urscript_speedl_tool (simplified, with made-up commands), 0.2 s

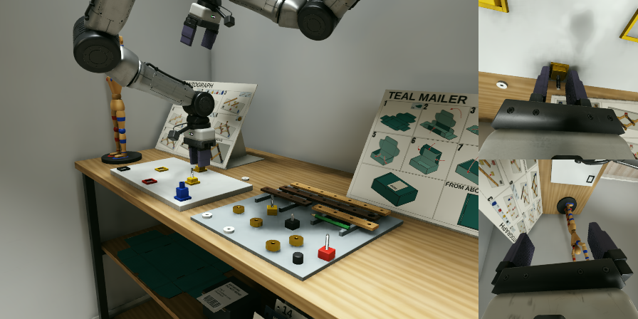R -128 -60 1193, -35 93 13, -50 -6 -86, 94. L -121 289 1088, 0 100 0, -65 0 76, 31. Camera 336, 0 25 97, 100 1 0

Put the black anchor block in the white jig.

right: speedl(in_tool([0.000, 0.000, 0.000, 0.00, 0.00, 0.00]), a=5)
right: rq_move(0)
left: speedl(in_tool([0.005, -0.037, -0.107, 0.00, 0.00, 0.00]), a=5)
left: rq_move(171)
